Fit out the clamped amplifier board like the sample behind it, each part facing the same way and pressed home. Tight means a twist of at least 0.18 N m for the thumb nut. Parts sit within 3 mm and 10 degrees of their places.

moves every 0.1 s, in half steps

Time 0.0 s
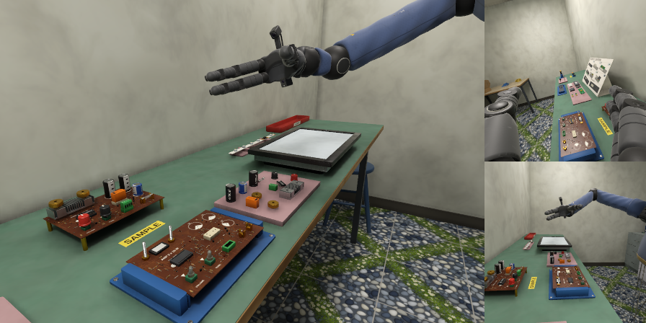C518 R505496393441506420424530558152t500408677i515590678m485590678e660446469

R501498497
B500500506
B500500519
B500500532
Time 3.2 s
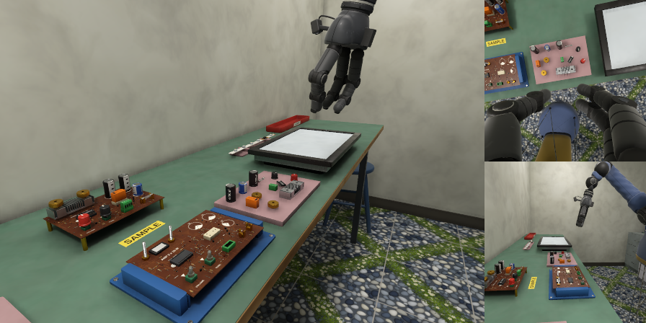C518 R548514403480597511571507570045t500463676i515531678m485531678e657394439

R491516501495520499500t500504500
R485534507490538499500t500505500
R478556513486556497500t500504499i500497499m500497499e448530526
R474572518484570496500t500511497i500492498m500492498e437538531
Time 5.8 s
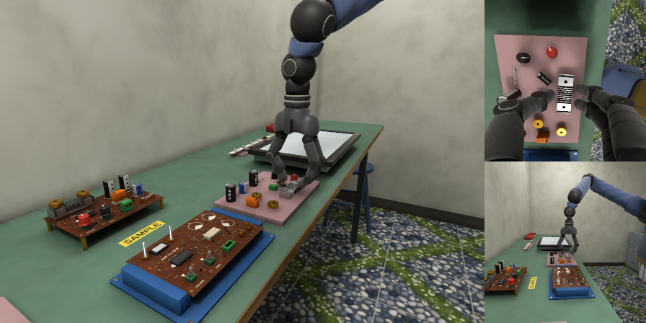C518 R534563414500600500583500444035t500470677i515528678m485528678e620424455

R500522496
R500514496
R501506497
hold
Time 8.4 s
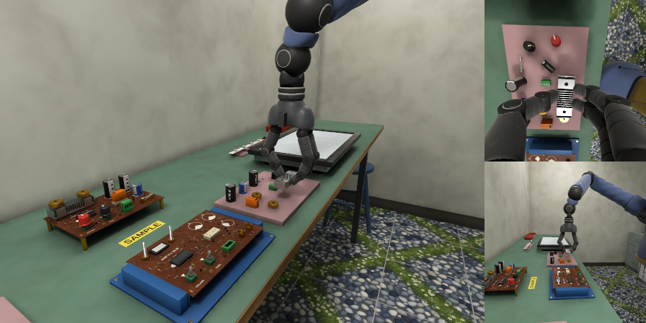C518 R528557408500600500583500444023t500477676i515523678m485523678e614420450

R412476408e399490444
R407480404e398498442
R407482404500498500500e403500439
R407484404e404502434
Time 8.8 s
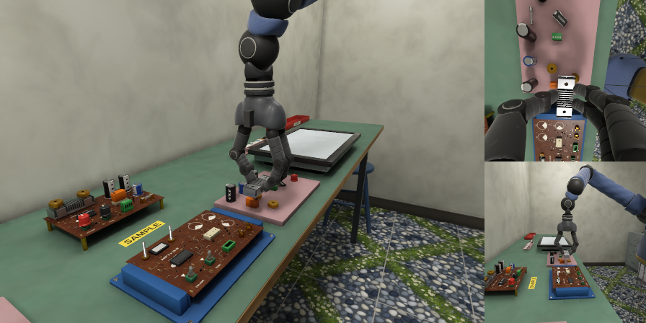C518 R509553389502600500584498445023t500477676i515523678m485523678e593418437

R407486404498498501500e405508431
R406488402498498501500e407510427
R406490402e410512424
R406490402500498500500e413514417
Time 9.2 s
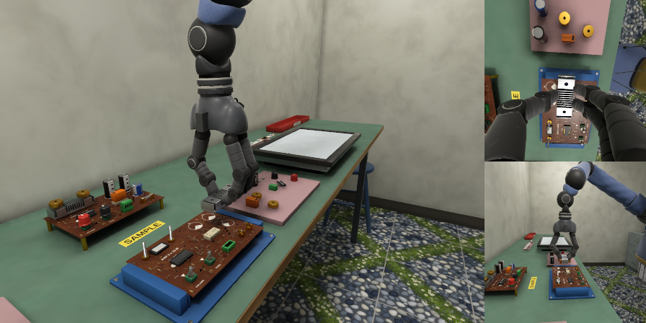C518 R489550369503600500585497447023t500477676i515523678m485523678e573419421

R410492405500498500500e416518415
R416496411500498500500e425522417
R430500426e438522432
R449506447498498501500e454520451
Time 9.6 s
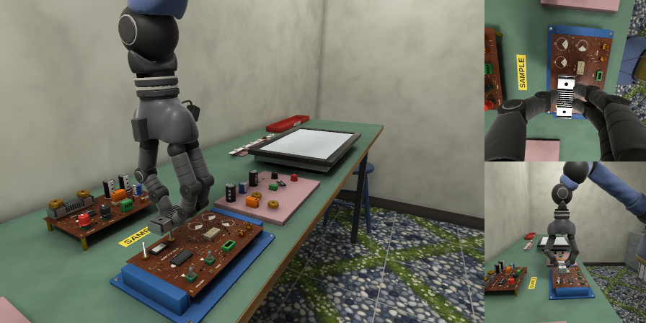C518 R472550351504600500585496448023t500477676i515523678m485523678e557422403

R473506470
R490502487
hold
hold
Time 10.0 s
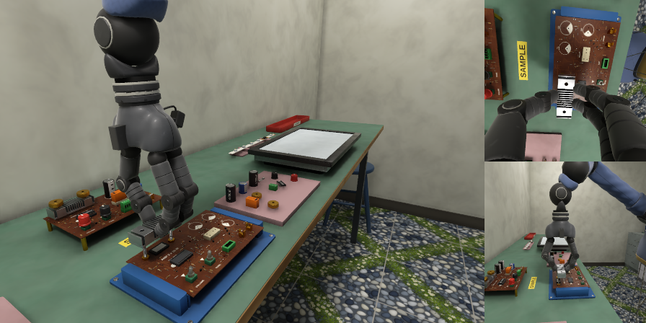C518 R468551347504600499586496448023t500477676i515523678m485523678e554424399

hold
hold
R497504507
R494508513501502502500
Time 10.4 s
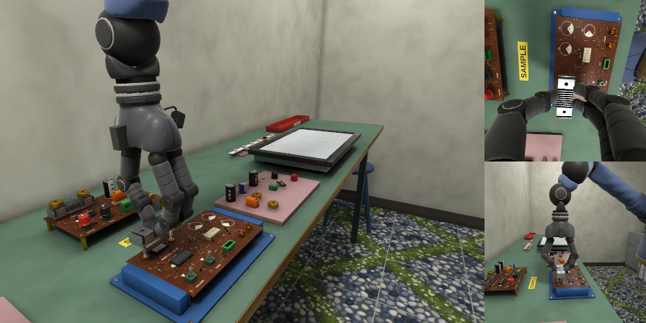C518 R467552348504600499585496448023t500477676i515523678m485523678e554424400

R495508510
R498504504
R500502500
R501502497
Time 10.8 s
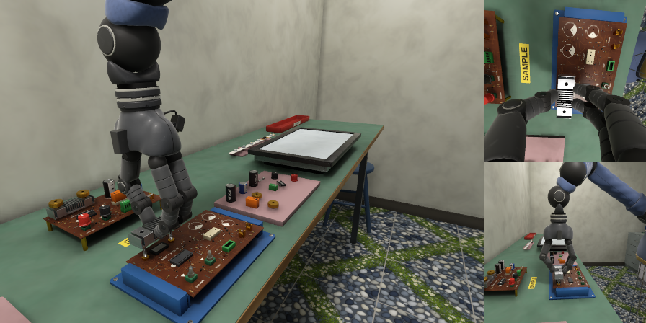C518 R467553349503600499585497448023t500477676i515523678m485523678e554425400

R501504497
R501504497
hold
hold
hold
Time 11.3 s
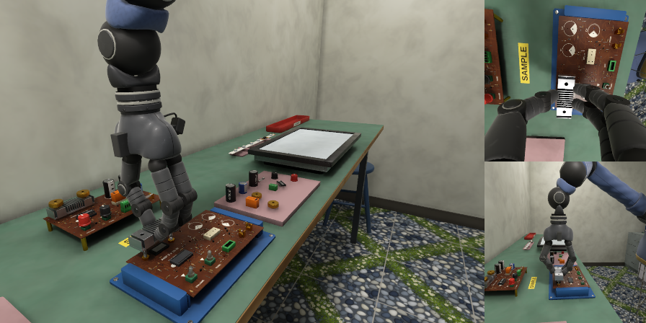C518 R467554349503600499585497448023t500477676i515523678m485523678e553426400

R502506499
R502514499
R502518499
R501516497
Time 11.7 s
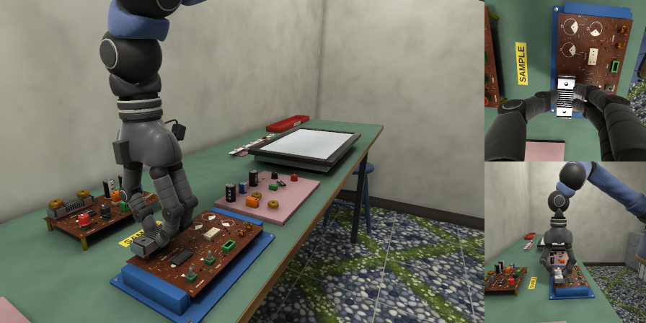C518 R467557349503600499585497448023t500477676i515523678m485523678e552427401

R501514497
R501512497
R502508499
R502504499
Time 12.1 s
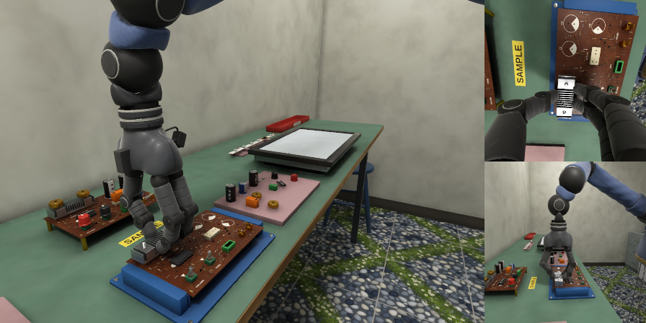C518 R467560349503600499585497448023t500477676i515523678m485523678e552429401

R502502499
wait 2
R501498497
Rt500521492i500482494m500482494
Rt500507498i500494498m500494498
Rt500499500i500501500m500501500
Rt500498500i500502500m500502500
Rt500497500i500503500m500503500
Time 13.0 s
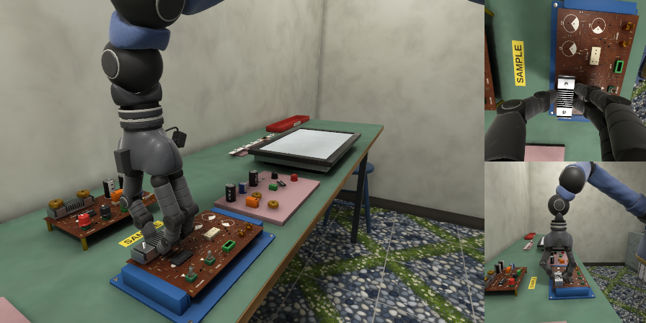C518 R467560349503600499585497448028t500474676i515525679m485525678e552429401

Rt500497500i500503500m500503500
R500498500
Ri500502500m500502500
R502494499
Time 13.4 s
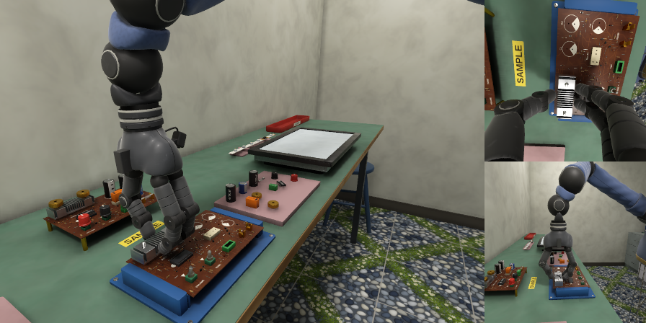C518 R467560349503600499585497448033t500472677i515528679m485527678e552429401

R501472497
R503450501499502503500t500501500i500499500m500499500e519470500
R514446520501510521500e554454540
R529456541502520543500e588458587
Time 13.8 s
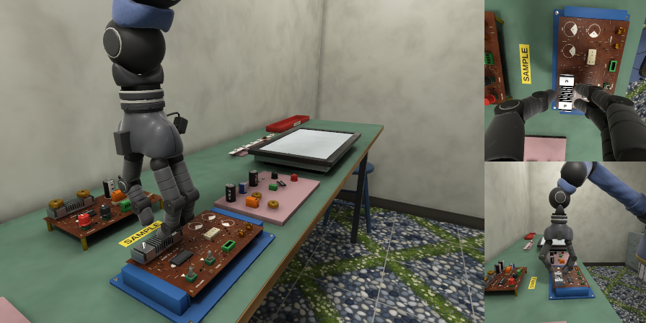C518 R467553351498600500584502445033t500472676i515528679m485527678e557423404

R541468560502528555500e606476618
R547484570500534558500e605498621
R547494574497536558500e597512612
R551498586493542539500t500499500e588516596
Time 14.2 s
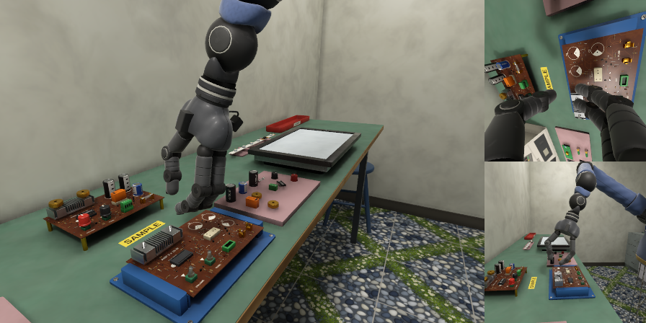C518 R475549365459591506561532428032t500473676i515527679m485527678e578420427

R555498600487550517500e578518579
R554502610481554492500e569516564
R554506612478554476500e555516549
R546508603477550458500e524516528
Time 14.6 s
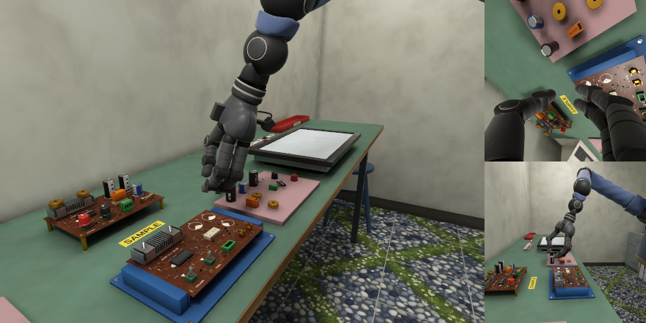C518 R487549388462592510530522407033t500472677i515527679m485527678e593423441

R537510590476546444500e487520505
R525512564480536447500e467520492
R516514542485524460500e462520488
R509508518493512476500
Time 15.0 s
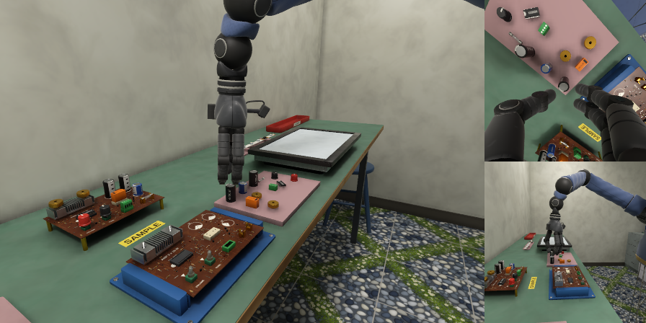C518 R494553403496600501509501400033t500472677i515527679m485527678e591427442

hold
R502498496
hold
R499500498
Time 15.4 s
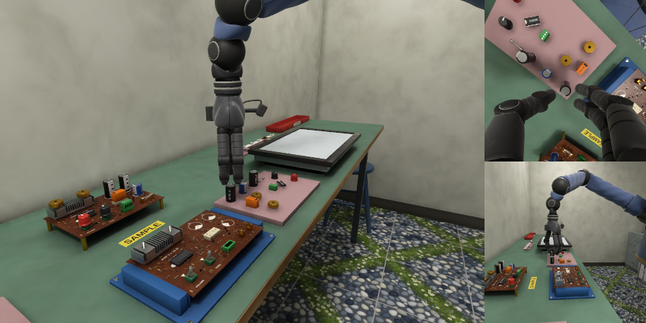C518 R495553403500600500507500400033t500472677i515527679m485527678e589427441

R498510501500496500500
R498524501500494500500
R500530500
R499530498
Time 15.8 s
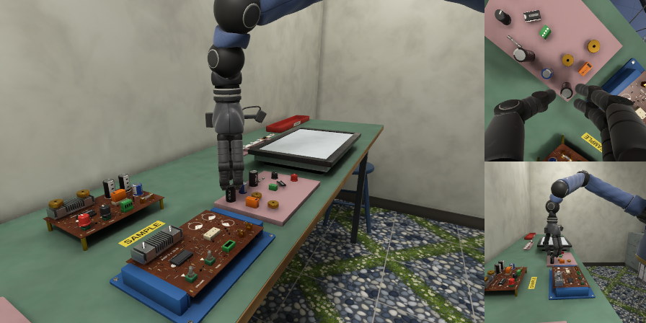C518 R494558404500600500510500400033t500472677i515527679m485527678e588429441

R501524497
R501516497
R501506497
hold
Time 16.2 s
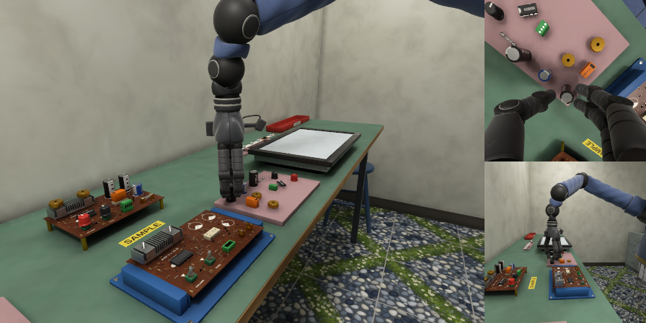C518 R494562404500600500510500400033t500472677i515527679m485527678e586432442

Rt500503500i500495500m500496500
Rt500505500i500494500m500494500
Ri500494499
Rt500505500i500494499m500494499
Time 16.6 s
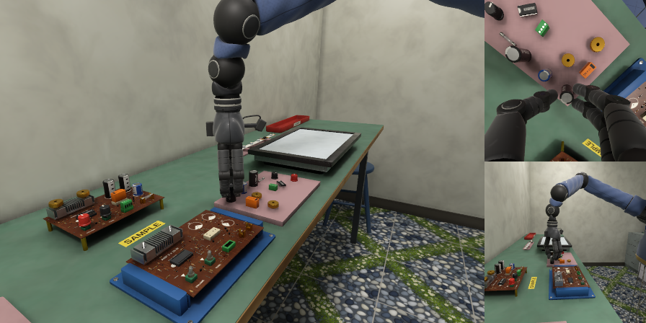C518 R494562404500600500510500400024t500476676i515522678m485522678e587432442

Rt500505500i500494500m500494500
Rt500505500i500495500m500494500
Rt500505500i500495500m500495500
Rt500503499i500498499m500498499
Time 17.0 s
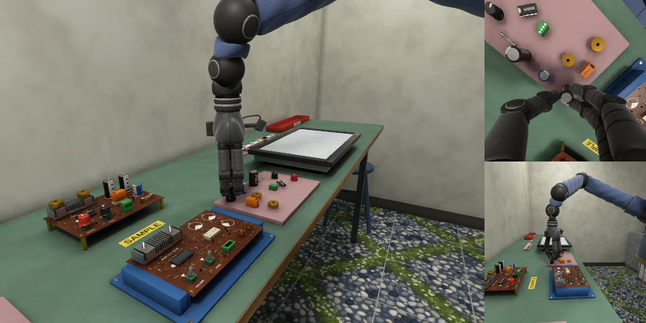C518 R494562404500600500510500400015t500479677i515518679m485517679e587432442

Rt500510496i500492497m500493497
Rt500516493i500487495m500488495
Rt500519492i500485494m500485494
R501492497i500484494m500485494
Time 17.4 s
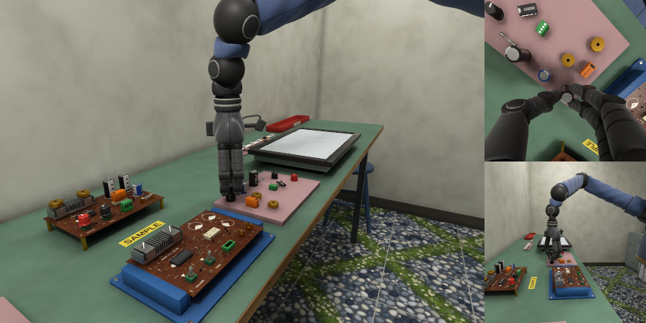C518 R494562404500600500510500400012t500481676i515517678m485516678e587432442

R501484497t500518492
R501476497
R501474497
R498474497
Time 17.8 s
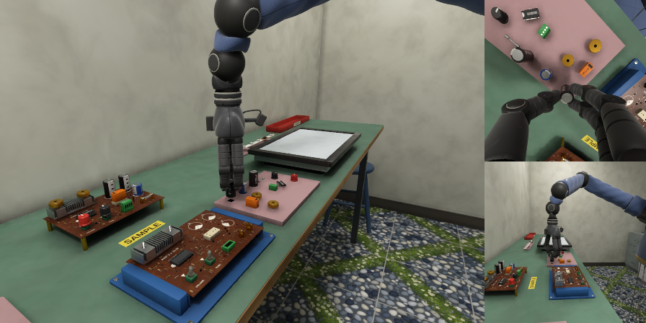C518 R494558404500600500510500400012t500482676i515516678m485516678e588430442

R498474497e502486492
R501482497
hold
hold
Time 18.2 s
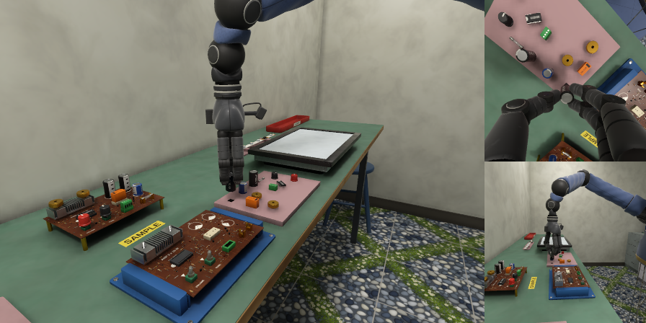C518 R494555404500600500510500400012t500482676i515516678m485516678e589428441

hold
R498480492500484500500
R493466485502464499500
R492466475502436499500
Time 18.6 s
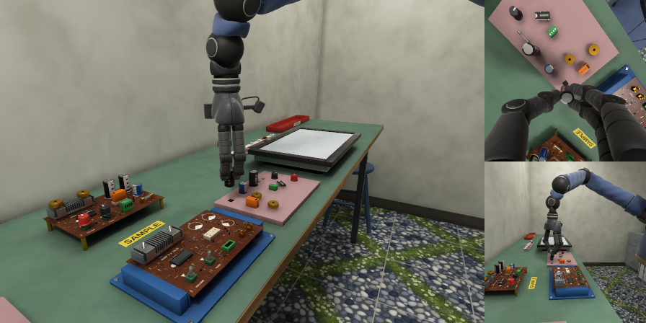C518 R493551402500600500527500404012t500482676i515516678m485516678e589425439

R490482468500414500500e487466466
R489488467500402500500e486464462
R489492467500398500500e484466461
R487492463502398499500e481470460
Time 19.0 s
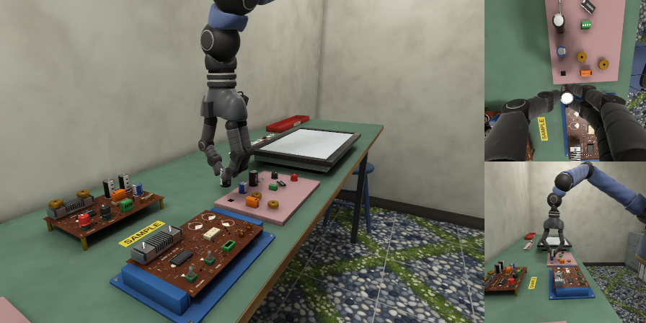C518 R491549396500600500583500444012t500482676i515516678m485516678e586417431

R488494465502398499500e482472459
R487494463500398500500e483472456
R489494467499398498500e483472456
R488492465500398500500e482470455
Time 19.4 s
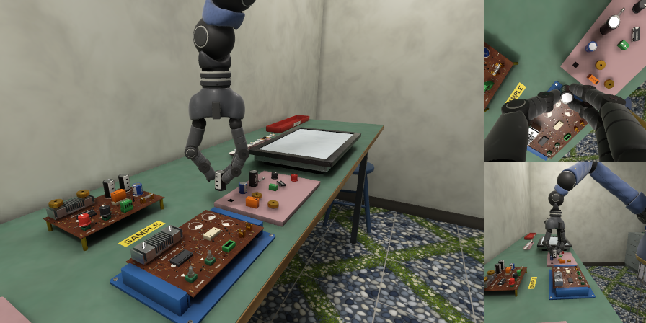C518 R489548389500600500599500515012t500482676i515516678m485516678e583410421

R487496466502400499500
R488496465502400499500
R488498465502398499500
R488498465500398500500e482474448
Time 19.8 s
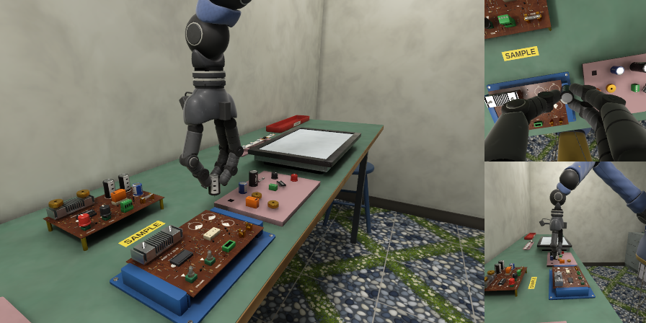C518 R486548382499600501564500577012t500482676i515516678m485516678e579404411

R488500465501398497500e481480449
R489502467501404497500e480500475
R490508471502414499500e480508486
R493520481500444500500e480512491
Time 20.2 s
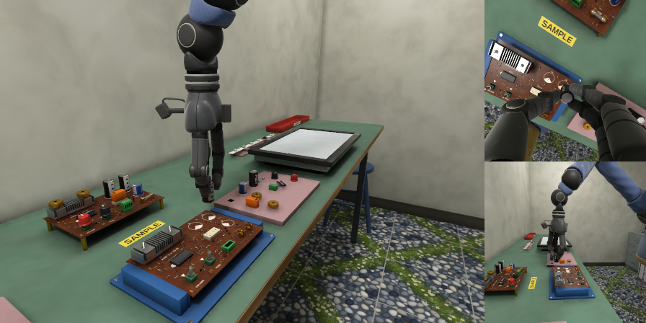C518 R484550376499600501503499600012t500482676i515516678m485516678e575401403

R497530488500474500500
R500524496500492500500
hold
hold
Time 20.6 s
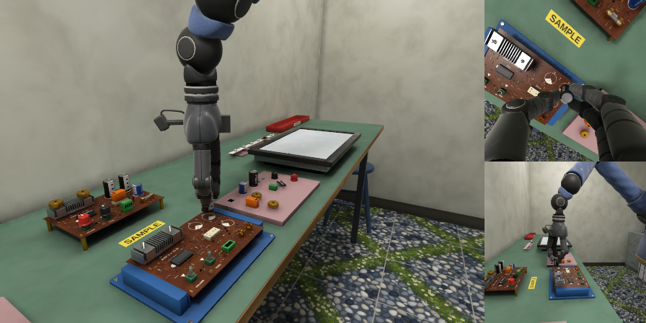C518 R484554375499600500497500600012t500482676i515516678m485516678e573403402

hold
hold
R501500495t500521491i500481492m500482493
R503502493502500499500t500530484i500474487m500475488
R501506495t500532483i500473487m500474488
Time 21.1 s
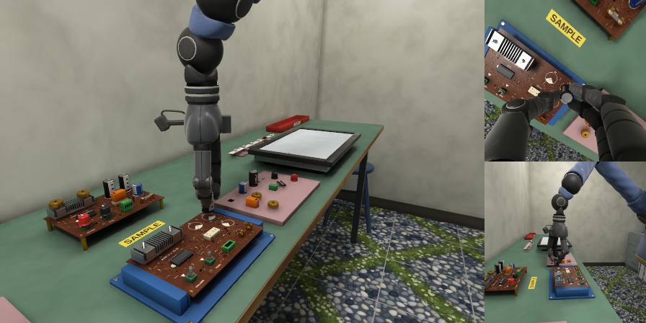C518 R484554375499600501497499600011t500482676i515516678m485516678e573403402

R500508496i500473487
R501510497m500474488
R501512497
R501516497e488520512
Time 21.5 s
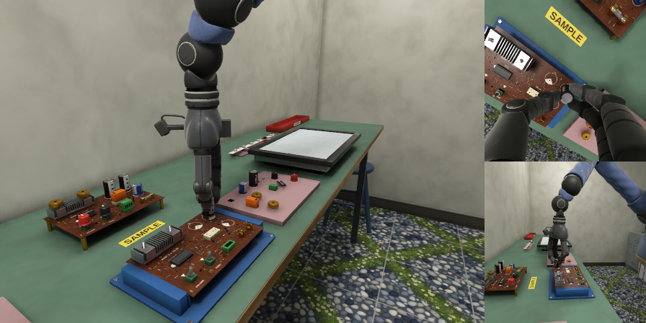C518 R484556375499600501497499600011t500482676i515516678m485515678e572404402

R501522497e486530520
R501530497e484536528
R501536497e481540527
Re486530520
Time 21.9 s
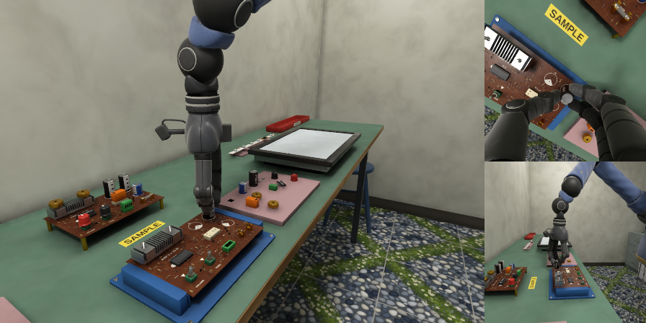C518 R484558374499600501497499600010t500483675i515516677m485515677e570408406

R499528498
hold
hold
R499512498
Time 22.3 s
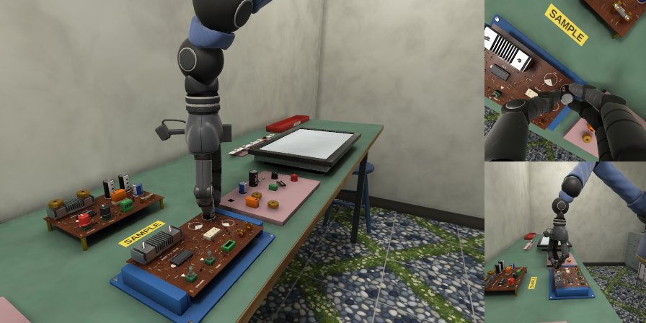C518 R484558374499600501497499600010t500483675i515516677m485515677e570409406

R499500498t500524489i500480492m500480492
R501500497t500509497i500493498m500493498
R501500497t500499500i500501500m500501500
Rt500498500i500502500m500502500
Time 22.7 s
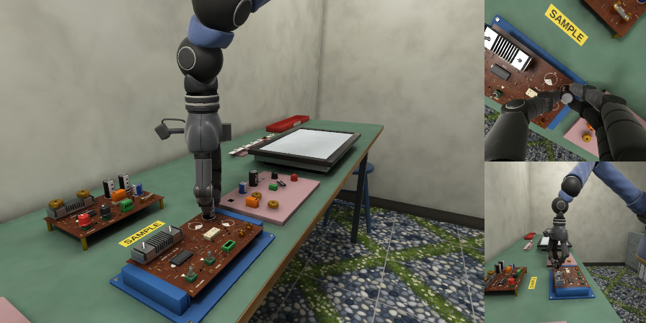C518 R484558375499600501497499600014t500481676i515517678m485517678e571408406

Rt500497499i500503499m500503499
Rt500497500i500504500m500504500
Rt500493500i500507500m500508500
Rt500495501i500507501m500508501
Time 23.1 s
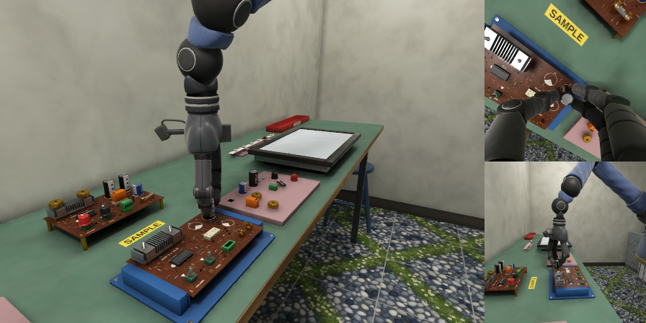C518 R484558374499600501497499600024t500476676i515523678m485523678e571408407

Ri500504500m500505500
Rt500499501i500502500
R499494498
R499476498
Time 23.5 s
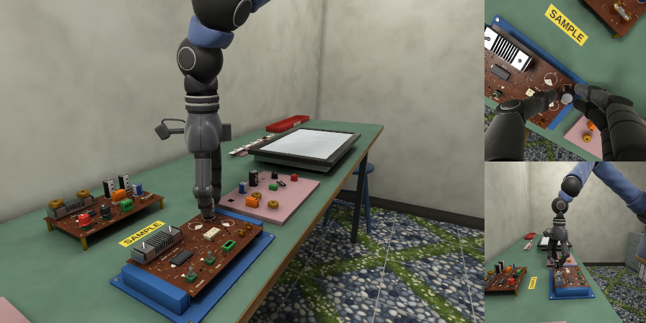C518 R484557375499600501497499600030t500473677i515526678m485526678e571408407

R502456499501502502500t500499500
R512442509501514513500
R528444523502530527500
R543464540500550539500e597482580
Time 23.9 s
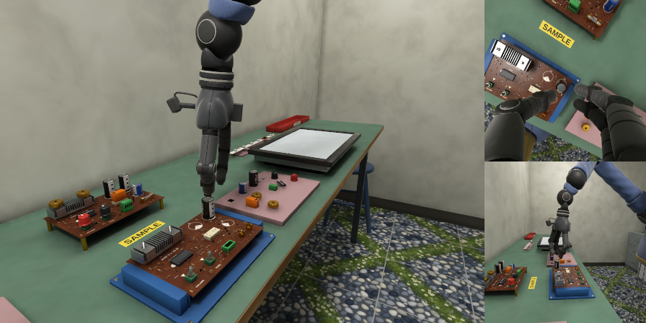C518 R487547378487599503512498599031t500473676i515526678m485526678e581402412

R553488552499564545500e596498587
R558506561492576533500e581516584
R557514564484582516500e560526573
R555520565480582498500e541530560
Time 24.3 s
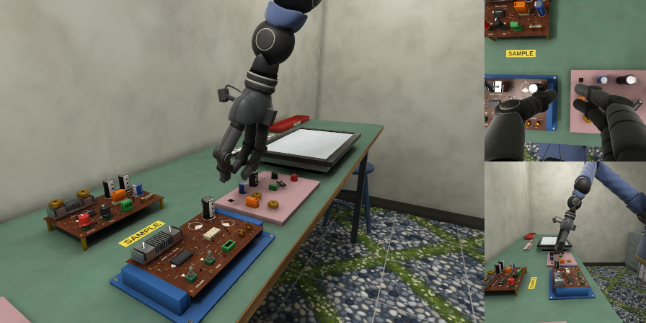C518 R498548391472596509562511577031t500473676i515526678m485526678e598404428

R551522562477578486500e525534550
R545526555478570476500e503536536
R535530547480558467500
R523528531485540472500
